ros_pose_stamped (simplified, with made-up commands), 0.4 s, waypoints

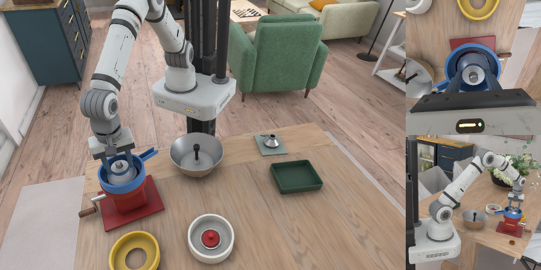R 641 144 188, 0 0 -100, 80 -59 0, 53. Base. Camera 972 600 756, -67 -35 -66, -47 88 0
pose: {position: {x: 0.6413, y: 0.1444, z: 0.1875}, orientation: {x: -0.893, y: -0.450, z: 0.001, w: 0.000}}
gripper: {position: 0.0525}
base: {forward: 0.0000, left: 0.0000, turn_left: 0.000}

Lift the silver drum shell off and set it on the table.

pose: {position: {x: 0.6403, y: 0.1448, z: 0.2104}, orientation: {x: -0.893, y: -0.450, z: 0.001, w: 0.001}}
gripper: {position: 0.0425}
